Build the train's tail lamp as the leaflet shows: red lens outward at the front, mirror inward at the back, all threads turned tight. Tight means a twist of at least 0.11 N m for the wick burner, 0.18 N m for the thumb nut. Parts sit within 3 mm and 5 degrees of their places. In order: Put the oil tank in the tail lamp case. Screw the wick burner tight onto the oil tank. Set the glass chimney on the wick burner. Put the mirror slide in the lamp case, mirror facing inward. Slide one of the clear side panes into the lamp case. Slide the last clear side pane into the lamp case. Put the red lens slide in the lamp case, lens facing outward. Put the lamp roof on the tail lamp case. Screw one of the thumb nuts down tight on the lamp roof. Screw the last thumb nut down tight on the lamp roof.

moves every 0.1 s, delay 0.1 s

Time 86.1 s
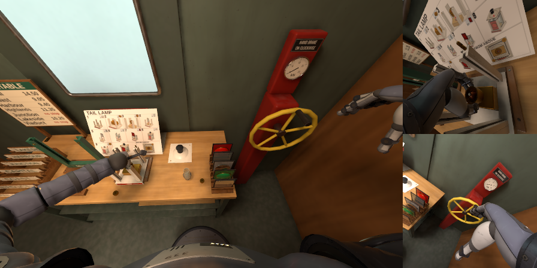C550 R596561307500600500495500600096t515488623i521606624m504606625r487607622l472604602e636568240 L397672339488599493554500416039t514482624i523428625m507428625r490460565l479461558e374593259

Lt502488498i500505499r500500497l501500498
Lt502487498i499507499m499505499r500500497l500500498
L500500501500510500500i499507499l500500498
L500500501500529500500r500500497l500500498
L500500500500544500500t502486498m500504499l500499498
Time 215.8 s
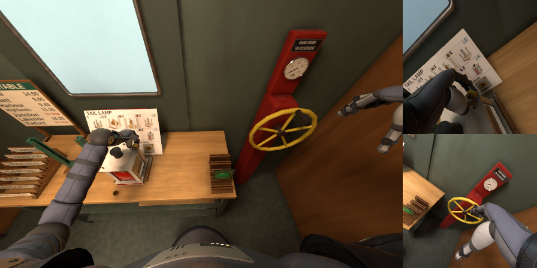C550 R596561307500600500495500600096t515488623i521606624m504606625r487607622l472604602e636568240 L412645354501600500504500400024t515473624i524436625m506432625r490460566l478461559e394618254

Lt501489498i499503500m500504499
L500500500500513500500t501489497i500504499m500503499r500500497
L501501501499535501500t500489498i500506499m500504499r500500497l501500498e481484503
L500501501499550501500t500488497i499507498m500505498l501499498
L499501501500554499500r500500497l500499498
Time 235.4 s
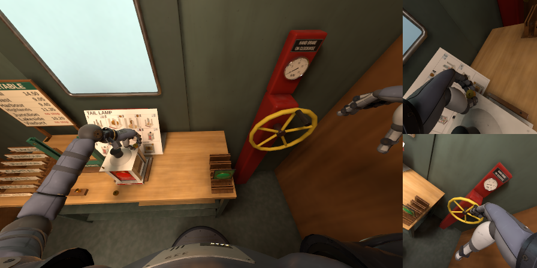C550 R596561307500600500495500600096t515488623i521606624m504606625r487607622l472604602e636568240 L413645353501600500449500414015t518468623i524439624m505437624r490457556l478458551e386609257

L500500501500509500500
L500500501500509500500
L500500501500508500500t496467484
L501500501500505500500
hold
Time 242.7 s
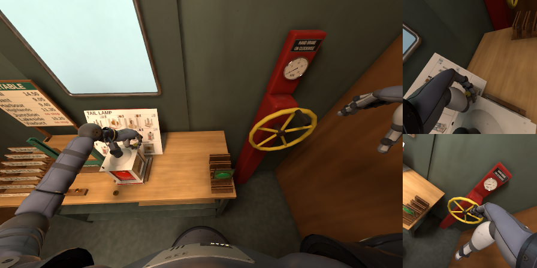C549 R596561307500600500495500600096t515488623i521606624m504606625r487607622l472604602e636568240 L414646353501600499439500421003t519461622i522448622m508436624r490457556l478459551e384608259

Lt493475488i500505498m497519492
L494499504501500501500t493476488i500504498m497518492
Lt492477489i500503499
L494500504t496484493i500502499m500514494
Lt498494498i500501500m501505498
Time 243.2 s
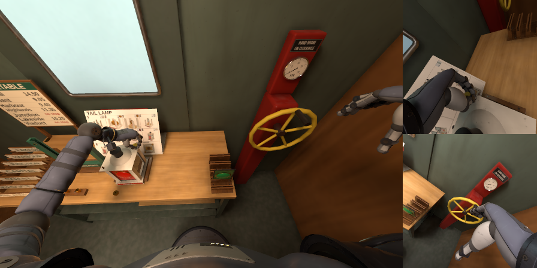C549 R596561307500600500495500600096t515488623i521606624m504606625r487607622l472604602e636568241 L414646353501600500435500424003t518461622i522450621m505437625r490457556l478459551e384607260

L493500505500497500500t500501500i500499500m501499500
L493500505500486500500t499502500i500498500m500498500
L494500505500473501500t498503500i500496500m499497500
L495500504500467501500t497503499i500496500m499496500
L495500504500466501500t495510501i501487503m499493500r500502504l500501504
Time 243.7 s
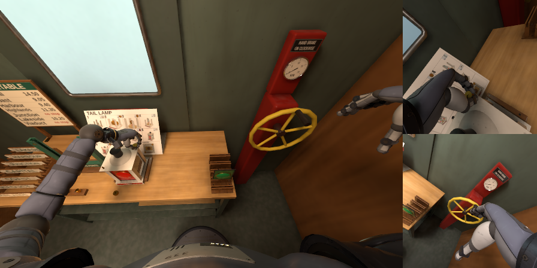C549 R596561307500600500495500600096t515488623i521606624m504606625r487607622l472604602e636568240 L413646354501600499456500410010t520466623i522447621m506433625r490457556l478459551e385609257

L495500504500466501500t495512501i501482504m500492500r500501504l500501503e515516495
L496500503500468500500t494512501i501481503m500497500r500502507l501502506
L499500501501480500500t497505501i500491502m500502501l501500503
Li500499501r500500504l500500503
Li500504500m500503500r500500502l500500502
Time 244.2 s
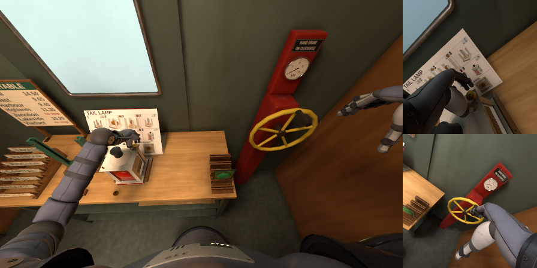C550 R596561307500600500495500600096t515488623i521606624m504606625r487607622l472604602e636568240 L412645354501600500503500400036t514478624i524426626m506428626r490460563l478460556e392615255

Lt501499500r500500502
Lt501498500
Lr500500502l501500501
L500501500t501498500
Ll501500501
L499501500t501498500
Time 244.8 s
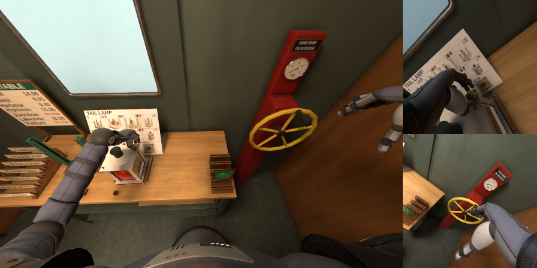C550 R596561307500600500495500600096t515488623i521606624m504606625r487607622l472604602e636568240 L412645354500600500503500400031t515477624i524430625m506431625r490459566l479460559e392615255

hold
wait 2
Lt500495499i500502500m500501500
L499501500t501486497i499506499m500506498r500500498l500500498
Lt502476493i499512497m500511496r500500497
L499501500500499500500t503467486i498517494m500516493l501500497
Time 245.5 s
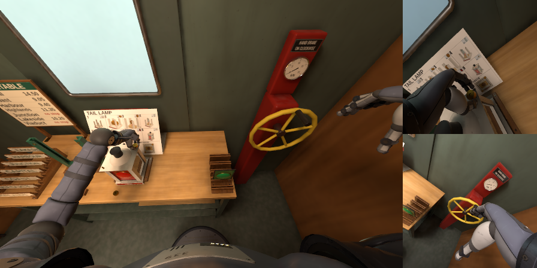C550 R596561307500600500495500600096t515488623i521606624m504606625r487607622l472604602e636568240 L412646354501600500503500400022t516471624i523434625m506434624r490459565l479460558e391615255

Lt503468486m499514494r500500497
L500500502500500500500t503468486i498514495m499515494r500500497l501499498
Lm499516494l500500498
L499500502500501500500i498513496r500500497l500500498
L499500501500506500500l500500498
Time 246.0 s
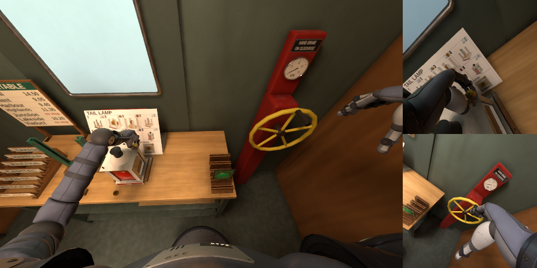C550 R596561307500600500495500600096t515488623i521606624m504606625r487607622l472604602e636568240 L412646354501600500503500400016t516468623i523438624m506436624r490460561l479460555e391615255

L499500501500511500500
L499500501501513500500t503468485r500499497l500499498
L499500501501514500500
L499500501500514500500
L500500501500514500500t499469486r500499498l500499499
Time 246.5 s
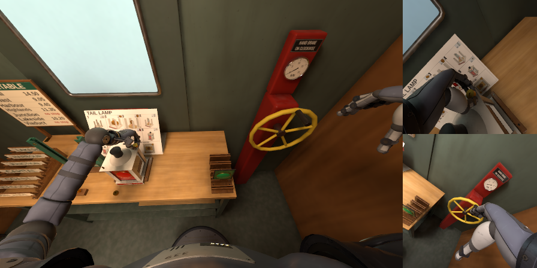C550 R596561307500600500495500600096t515488623i521606624m504606625r487607622l472604602e636568240 L412646354500600500482500402015t520468623i523437624m505437624r490459558l478459552e388613255

L500500501500513500500
L500500501500513500500
L500500501500512500500t495469486m500513494r500498499
L501500501500511500500
L501500501500507500500
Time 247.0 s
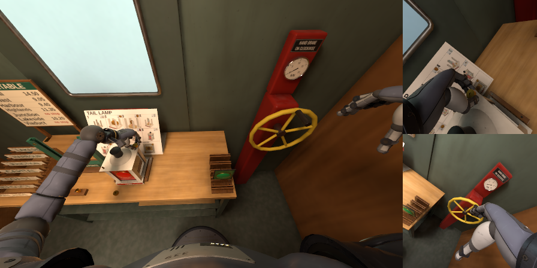C550 R596561307500600500495500600096t515488623i521606624m504606625r487607622l472604602e636568240 L412646354500600500461500408014t523467623i523437624m505438624r490457556l478458551e385609256

L500500501t492470486
hold
hold
L500500501500504500500t490470486
L500500501500507500500
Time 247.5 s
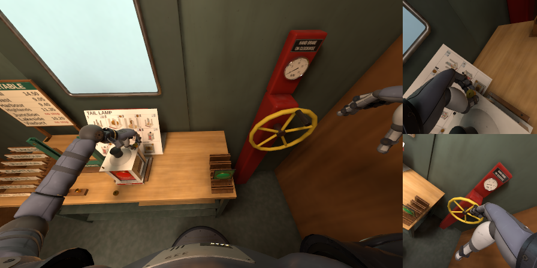C550 R596561307500600500495500600096t515488623i521606624m504606625r487607622l472604602e636568240 L412646354500600500456500410014t522467623i523437624m505438624r490457556l478458551e385608257

L500500501500509500500
L500500501500509500500t489470485
L500500501500509500500
L500500501500509500500t487471486
L497500503500508500500i499508497m501515493
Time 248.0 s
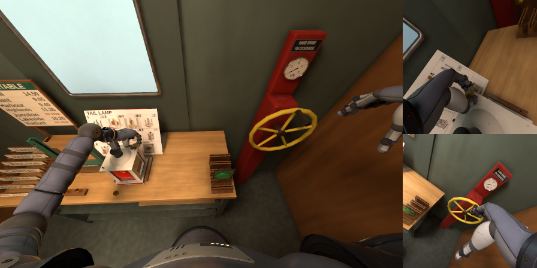C549 R596561307500600500495500600096t515488623i521606624m504606625r487607622l472604602e636568240 L413646354500600499443500418012t520466623i523441623m505436624r490457556l478458551e384607258

L496500504500508500500
hold
Lt489472486i499506498m500516492
hold
hold
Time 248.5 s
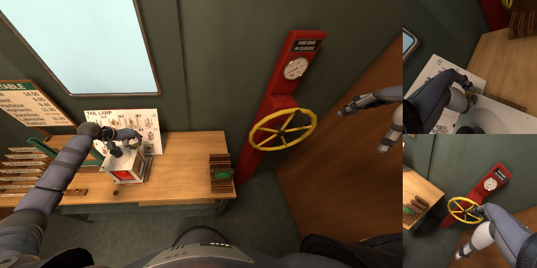C549 R596561307500600500495500600096t515488623i521606624m504606625r487607622l472604602e636568241 L413646354501600499436500423011t519465623i523443623m506436624r490457556l478458551e384606260

L498501502500500500500t489472486i500503499
hold
Lt491475488i499504498m499516493
hold
Lt493480491m499514495
Lt496491497i501500500m500506498
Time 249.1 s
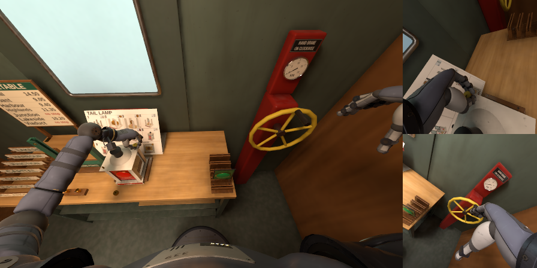C549 R596561307500600500495500600096t515488623i521606624m504606625r487607622l472604602e636568241 L413646353501600499436500423006t516463622i521448621m506436624r490457556l478458551e384607260

Lt500501500i501498501m500499500
Lt500502500i501496501m500498500
Lt499502499i500495501m500497500
Lt497503500i500495501m500496500
Lt496511501i501487503m500490501r500502504l501502502
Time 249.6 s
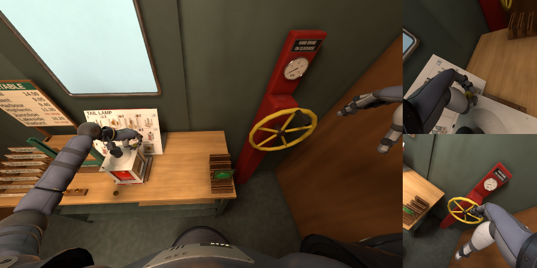C550 R596561307500600500495500600096t515488623i521606624m504606625r487607622l472604602e636568240 L413646353501600499436500423013t519467622i522444622m506433624r490457556l478458551e384606260

Lt495514501i501483503m500488501r500501503l500501503
Lt495514501i501484502m500491501r500502507l501502506
Lt496512501i500493501m500499501r500500504
Lm500504501r500500504l500500503
Lt498506501r500500502l500500502
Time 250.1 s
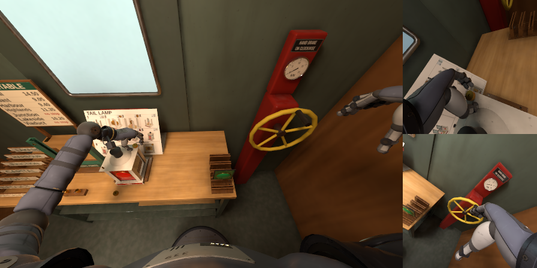C550 R596561307500600500495500600096t515488623i521606624m504606625r487607622l472604602e636568240 L413646354501600499436500423042t514482624i524426625m506423625r490458562l479461557e384606260

L500501499t499506501i500499500m500501500l500500502
L498489500r500500502
L496473501t500504501r500500502
L496458499501499500500t501499500r500501501
L496451494t502495500r500501501
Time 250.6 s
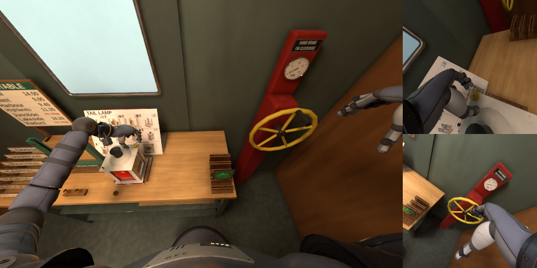C550 R596561307500600500495500600096t515488623i521606624m504606625r487607622l472604602e636568240 L412638354501600499436500423048t513488625i523425625m506425625r490459565l479461559e383604260

L493454486500494500500t502494500
L490462480500488500500
L489475478500484500500
L489486479500482500500
L490494480499482500500
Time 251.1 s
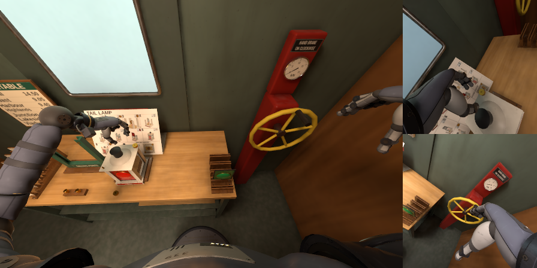C550 R596561307500600500495500600096t515488623i521606624m504606625r487607622l472604602e636568240 L407618345500600500452500412042t515482625i523425625m506425625r490459566l479461559e375596254

L491497481499482500500
L491500482500482500500
L491502482500482500500
L491503481500482500500
L490505481500482500500
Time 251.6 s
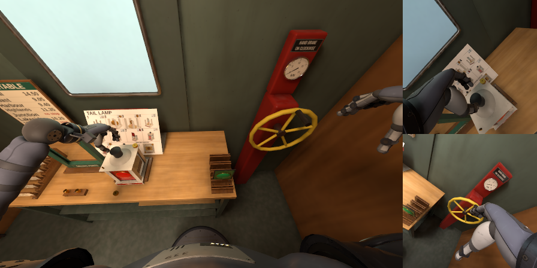C550 R596561307500600500495500600096t515488623i521606624m504606625r487607622l472604602e636568240 L402618335500600500484500401042t515482625i523425625m506425625r490459566l479461559e370593241

L490507481500482500500
L491508481499482500500
L491508480499482500500
L490509480500482500500
L490511480500482500500
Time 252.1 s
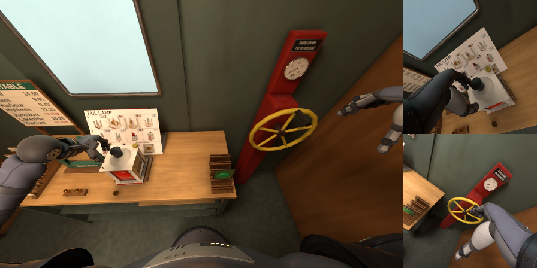C550 R596561307500600500495500600096t515488623i521606624m504606625r487607622l472604602e636568240 L397622324501600500518500402042t515482625i523425625m506425625r490459566l479461559e372596229

L490512479499482500500
L489513479499482500500
L489515478500482501500
L488520477500482501500
L487525476500482500500
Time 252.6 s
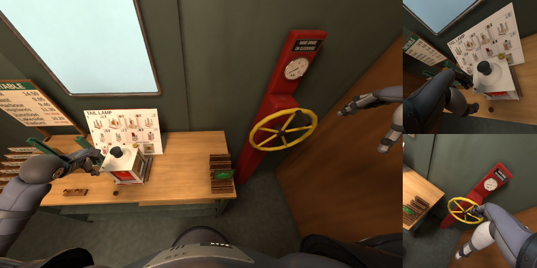C550 R596561307500600500495500600096t515488623i521606624m504606625r487607622l472604602e636568240 L391629313500600501550500413042t515482625i523425625m506425625r490459566l479461559e378603218

L486533476499484500500
L486540477499487500500
L487547482500491500500
L490551489500495501500
L494553497500498501500e516510494
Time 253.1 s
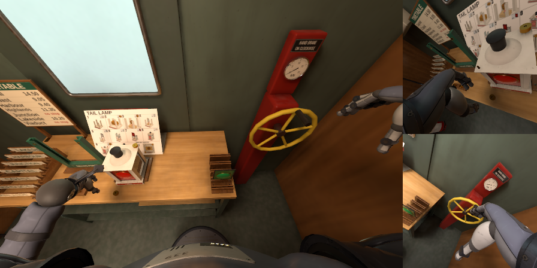C550 R596561307500600500495500600096t515488623i521606624m504606625r487607622l472604602e636568240 L384650302501600501569500428042t515482625i523425625m506425625r490459566l479461559e390610204

L497553504500499500500e513512502
L499551510500498500500e516517511
L501549513500497500500e518521516
L502542514500496500500e518519518
L502533512500496500500e515516516
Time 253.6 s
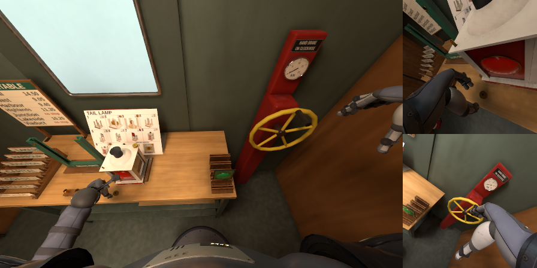C550 R596561307500600500495500600096t515488623i521606624m504606625r487607622l472604602e636568240 L383677305501600500572499431042t515482625i523425625m506425625r490459566l479461559e399618206

L502519507e510510510
L501507502e504504503
L500500500501499500500e501500500
hold
hold
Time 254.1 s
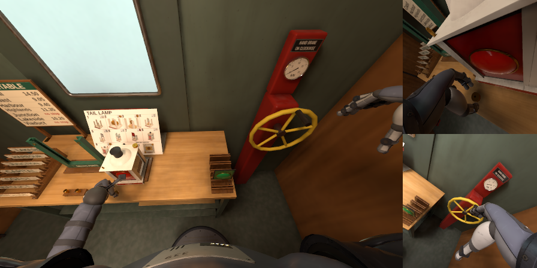C550 R596561307500600500495500600096t515488623i521606624m504606625r487607622l472604602e636568240 L384684308501600501575500433042t515482625i523425625m506425625r490459566l479461559e404622211

hold
hold
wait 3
L499506499
L499513498499500501500t500496500i500503501m500504500
L500514499t501496499i500501500m500502499
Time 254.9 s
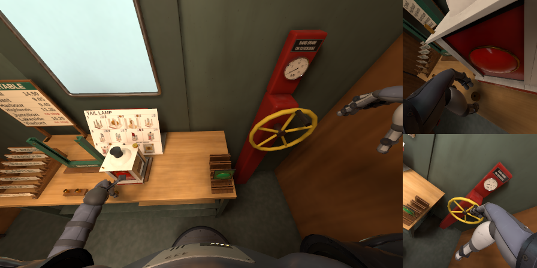C550 R596561307500600500495500600096t515488623i521606624m504606625r487607622l472604602e636568240 L383686308501600500575500434042t515482625i523425625m506425625r490459566l479461559e404623211

L500511500t501491498i500504499m500504499r500500498l500500499
Lt500497500i500502500m500501500r499500500l500501500
L500502500t500494499i500504500m500503500r500500499l500500499
Lt500501500i500499500m500500501r500500501l501500501
Lt500495499i500503499m500503499r500500499l501500499
Lt500498501i500504500m500504500r500500501l500500501
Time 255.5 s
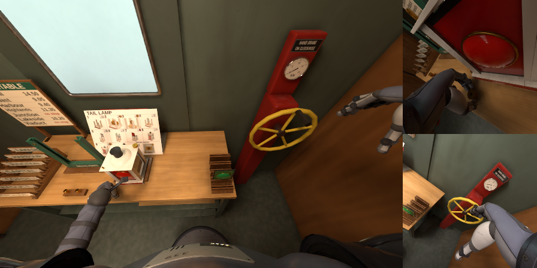C550 R596561307500600500495500600096t515488623i521606624m504606625r487607622l472604602e636568240 L384690308500600500575500434029t515474624i523429625m506429625r490460565l479461559e405624212

Lt500498501i500503501m500505500
Lt500498501i500503501l500500501
Lt500496500i500504500m500504500
Li500506500m500505500
Lt499500500i500504500
Lt500496499i500502499m500501499
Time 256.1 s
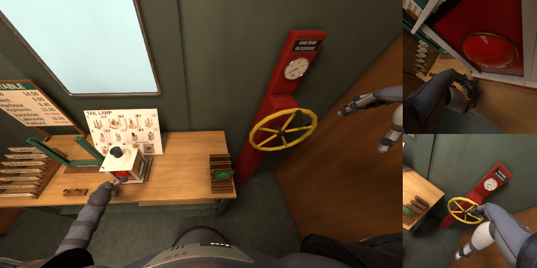C550 R596561307500600500495500600096t515488623i521606624m504606625r487607622l472604602e636568240 L384690308500600500575500434020t515471625i524435626m506435625r490460566l479461560e405624212

Lt501489497i499503498m500502498r500500498l500500498
Lt502483495i499505498m500504498r500500497l501500497
Li499506498m500505498
Lt501486496i499508498m500506498r500500497l501499497
L500500500t501487496r500500497
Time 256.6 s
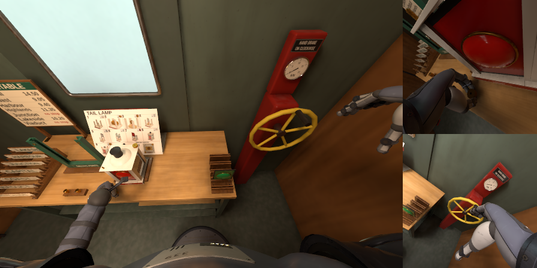C550 R596561307500600500495500600096t515488623i521606624m504606625r487607622l472604602e636568240 L384690308500600500575500434018t516468624i524435625m506436625r490460563l479461557e405624212

Ll500500498
Lr500500497l500500498
hold
Lr500499497l500499498
L500493499
L499480497
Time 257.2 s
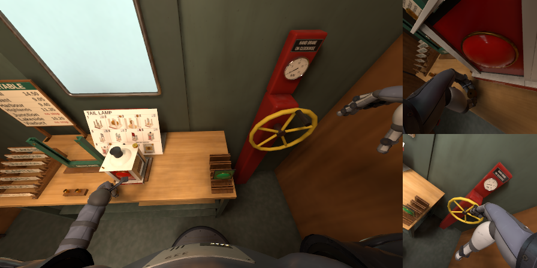C550 R596561307500600500495500600096t515488623i521606624m504606625r487607622l472604602e636568240 L384690308500600500575500434018t515469624i524435625m506436625r490460559l479460553e405624212

L498466494r499499498l500499498
L498457492500501500500e484486487
L498452493e482484489
L498451494e483485492
L498451496e484487497
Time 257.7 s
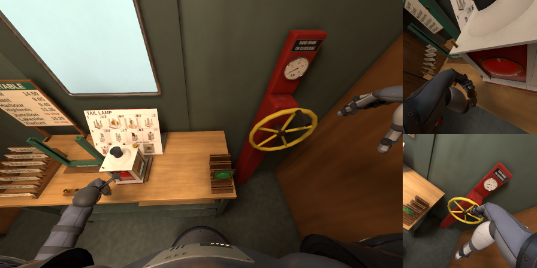C550 R596561307500600500495500600096t515488623i521606624m504606625r487607622l472604602e636568240 L383672305500600500574500433018t515469624i524435625m506436625r490458556l478459551e400618207

L499451499e484489502
L500452506500501500500e482491510
L500454515500503500500
L501463525500506500500
L502476536500510500500
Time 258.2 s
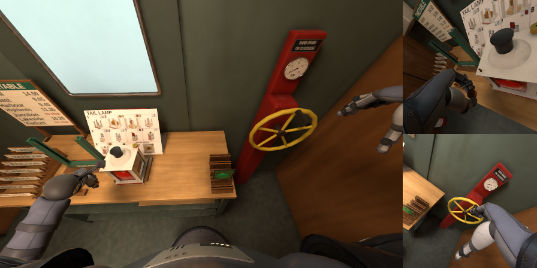C550 R596561307500600500495500600096t515488623i521606624m504606625r487607622l472604602e636568240 L382646307500600500573501431018t515469624i524435625m506436625r490458556l478459551e390613210

L502489537499512500500
L502498529500510499500
L502503517500506499500
L501502507
hold
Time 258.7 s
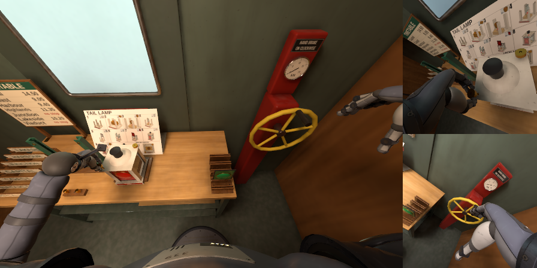C550 R596561307500600500495500600096t515488623i521606624m504606625r487607622l472604602e636568240 L384640322500600499560499420018t515469624i524435625m506436625r490458556l478459551e384611224

L500500499501500500500
hold
L500500500
hold
L501500501
hold
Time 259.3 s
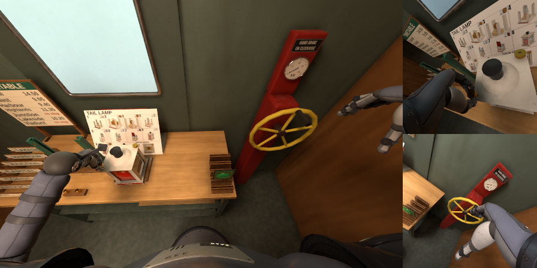C550 R596561307500600500495500600096t515488623i521606624m504606625r487607622l472604602e636568240 L384640322500600500560500420018t515469624i524435625m506436625r490458556l478459551e384611225

L501500501
L500501500
L500503500
L500505500
L500505500
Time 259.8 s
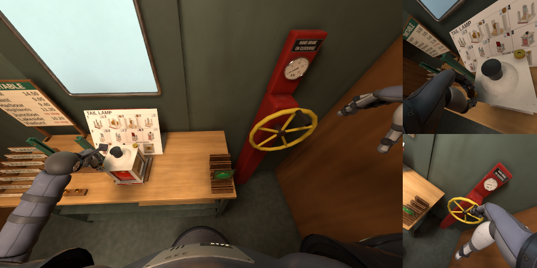C550 R596561307500600500495500600096t515488623i521606624m504606625r487607622l472604602e636568240 L384641323500600500560500420018t515469624i524435625m506436625r490458556l478459551e384611225

L500505500
L500505500
L500505500
L500505500
L500504500
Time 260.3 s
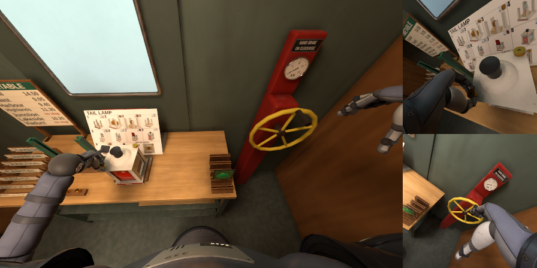C550 R596561307500600500495500600096t515488623i521606624m504606625r487607622l472604602e636568240 L384643323500600500560500420018t515469624i524435625m506436625r490458556l478459551e385612225

hold
hold
hold
L501502500499523500500
L501503500499546500500
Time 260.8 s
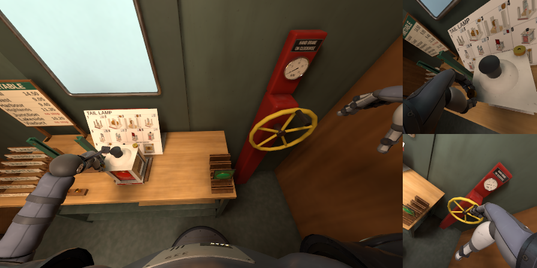C550 R596561307500600500495500600096t515488623i521606624m504606625r487607622l472604602e636568240 L384644323500600500557500418018t515469624i524436625m506436625r490458556l478459551e385612224

L501503499500552500500
L501503499500549499500t503487496r500499500
L501503500500547499500
L501503500500545500500e482470515
L501502499500544500500
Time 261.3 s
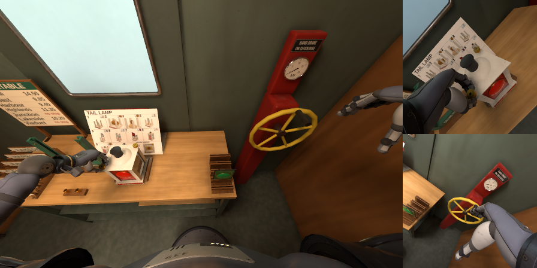C550 R596561307500600500495500600096t515488623i521606624m504606625r487607622l472604602e636568240 L384644323499600500471500404018t516469624i524436625m506436624r490458556l478459551e370589221

L502502499499547499500e498502528
L502503499499550499500t502488497i499505498
L502503499500554499500t501495499i500502499m500502499
L502502499500553499500t500501500i500499500m500499500
L502502499499520499500t500502500i500498500m500498500
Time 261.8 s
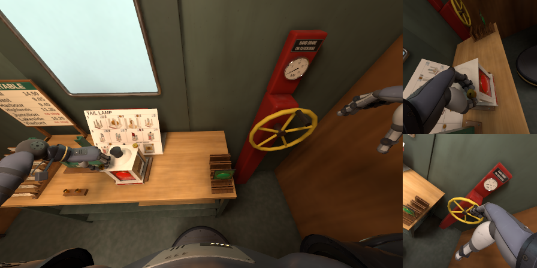C550 R596561307500600500495500600096t515488623i521606624m504606625r487607622l472604602e636568240 L383644323499600501407500463019t516470624i524436625m506437624r490458556l478459551e368589237

L502502499499476500500t500502499i500497500m500497500
L501500498500452500500t500500499m500498500
L500498497501448500500
L500499499501451500500e495483466
L501499501500455500500m500501500r500500501l500500501e505505473
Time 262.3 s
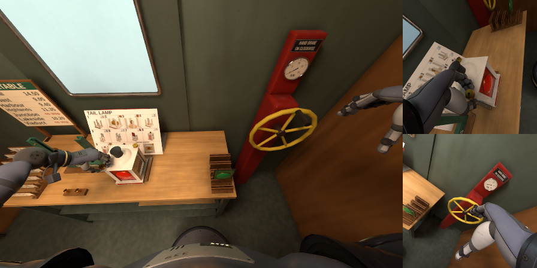C549 R596561307500600500495500600096t515488623i521606624m504606625r487607622l472604602e636568241 L384645323500600500438499422025t516473624i524433625m506432625r490457556l478459551e366585230

L501500502500456500500e519534476
L500500501501455500500t500501501m500502500e526544482
L499499500501453500500t499502501i500499501m500500501r500501503l501501502
L499499500500450500500t499497501i500503501m500504501r500502509l501502508
L500500500500447500500t499496500m500499500
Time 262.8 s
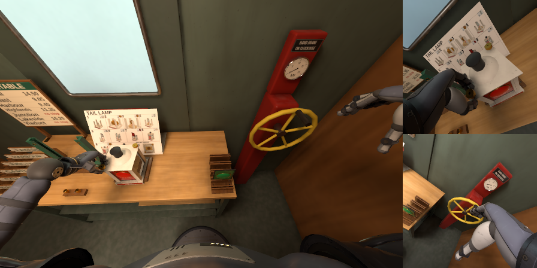C550 R596561307500600500495500600096t515488623i521606624m504606625r487607622l472604602e636568240 L384645323500600500517500402026t516474624i524433625m506433626r490458558l478459553e375599219

L501500501500473501500t500495500i500506500m500500499
L501500501499517501500t500497499i499502499m500503499l500500501
L500501499499545501500t501493498i499503498m500506498r500500498l500500498
L499500498500550500500t501488496i499504498m500508498r500500497e469455495
L499500499500548499500t500488496i499506498l501500497
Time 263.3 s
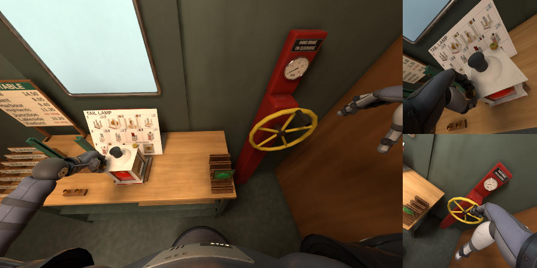C550 R596561307500600500495500600096t515488623i521606624m504606625r487607622l472604602e636568240 L384645322499600500511500401020t516469624i523435625m506434625r490460565l478461558e376601219

L500500500500546499500r500500497e480467514
L500500501500545500500t499490497m500508497r500500497l501499498
L500500501500547500500l501500498e494495527
L500499500500550499500r500500497l500500498
L500499500500552499500t500494498i500502499m500503499r500500499l500500499
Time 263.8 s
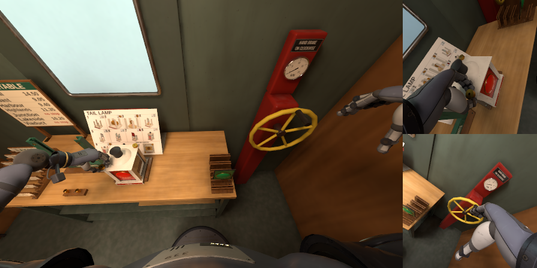C550 R596561307500600500495500600096t515488623i521606624m504606625r487607622l472604602e636568240 L383645323499600500432499427018t516469624i523437625m506435625r490460561l479460555e367587227

L501500500500554499500t501500500i500499500m500500501r500500501l500500501
L501499500t500501500i500498500m500498500
L501499500500488500500t500501500i500498500m500498500
L500500499500456501500
L500500498500448501500e493484456
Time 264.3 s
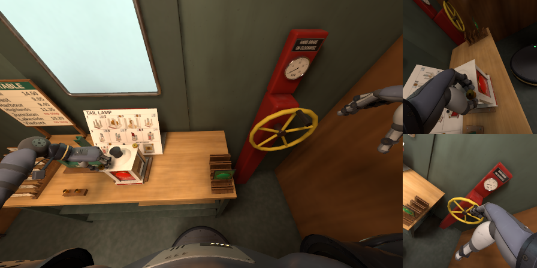C550 R596561307500600500495500600096t515488623i521606624m504606625r487607622l472604602e636568239 L384645322500600499410500456024t517473624i523435625m506433625r490460561l479460556e368590239

L501499499501449500500e499493462
L501499501501450500500e513519466
L501500502501451500500e528545473
L499500501500450500500e533549483
L499499500500450501500t498500501i500499501m500502500r500500505l500501504
